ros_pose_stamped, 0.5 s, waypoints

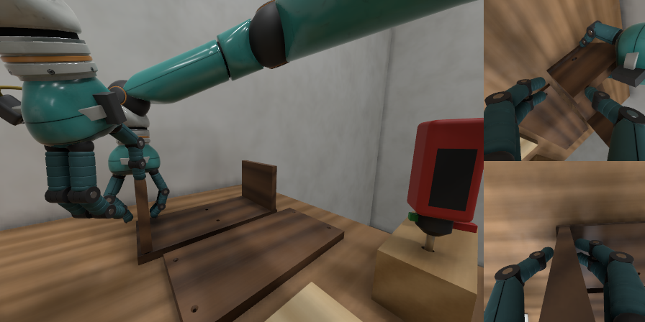R 572 -59 48, 0 -1 -100, 0 -100 1, 31, tips 0 -24 146, 12 24 147, -12 23 147. L 458 -38 133, 36 -25 -90, 73 -53 43, 57, tips 0 39 145, 12 -35 147, -12 -35 147. Base. Camera 172 -52 206, 82 -56 -14, -57 -83 0
right_pose: {position: {x: 0.5723, y: -0.0592, z: 0.0478}, orientation: {x: 1.000, y: -0.002, z: -0.001, w: 0.006}}
right_gripper: {position: 0.0305}
right_thumb: {thumb_x: 0.0000, thumb_y: -0.0241, thumb_z: 0.1456}
right_index: {index_x: 0.0115, index_y: 0.0236, index_z: 0.1467}
right_middle: {middle_x: -0.0115, middle_y: 0.0233, middle_z: 0.1470}
left_pose: {position: {x: 0.4584, y: -0.0382, z: 0.1330}, orientation: {x: 0.867, y: 0.446, z: 0.105, w: 0.196}}
left_gripper: {position: 0.0566}
left_thumb: {thumb_x: 0.0000, thumb_y: 0.0386, thumb_z: 0.1448}
left_index: {index_x: 0.0115, index_y: -0.0351, index_z: 0.1467}
left_middle: {middle_x: -0.0115, middle_y: -0.0351, middle_z: 0.1468}
base: {forward: 0.0000, left: 0.0000, turn_left: 0.000}

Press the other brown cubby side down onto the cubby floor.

right_pose: {position: {x: 0.5734, y: -0.0599, z: 0.0352}, orientation: {x: 1.000, y: -0.003, z: -0.002, w: 0.006}}
right_gripper: {position: 0.0299}
right_thumb: {thumb_x: 0.0000, thumb_y: -0.0241, thumb_z: 0.1457}
right_index: {index_x: 0.0115, index_y: 0.0237, index_z: 0.1466}
right_middle: {middle_x: -0.0115, middle_y: 0.0232, middle_z: 0.1470}
left_pose: {position: {x: 0.4604, y: -0.0384, z: 0.1177}, orientation: {x: 0.867, y: 0.446, z: 0.105, w: 0.197}}
left_gripper: {position: 0.0446}
left_thumb: {thumb_x: 0.0000, thumb_y: 0.0342, thumb_z: 0.1460}
left_index: {index_x: 0.0115, index_y: -0.0360, index_z: 0.1467}
left_middle: {middle_x: -0.0115, middle_y: -0.0359, middle_z: 0.1468}
